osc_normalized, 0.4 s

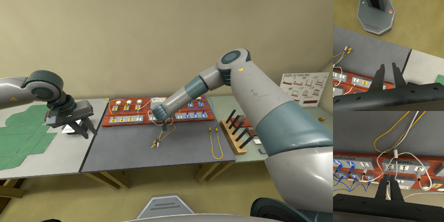R 663 -45 103, 66 -14 -74, 17 99 -4, 11. L 435 321 242, 0 0 -100, -42 91 0, 26. Base. Camera 136 -4 684, 68 -5 -73, -8 -100 0

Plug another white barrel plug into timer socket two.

[0.000, -0.003, -0.024, 0.031, -0.041, -0.019, 1.00, 0.000, 0.000, 0.000, 0.000, 0.000, 0.000, 0.60, 0.000, 0.000, 0.000]
